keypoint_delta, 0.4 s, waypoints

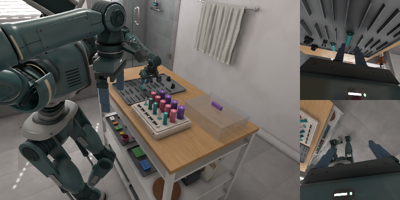R -89 283 463, 0 100 0, -18 0 -98, 110. L -8 582 1146, -26 86 44, -86 0 -51, 29. Base. Camera 662, 2 53 85, 100 -5 0

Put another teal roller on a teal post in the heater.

R500500500 L509536499478464543479464542 B500500500
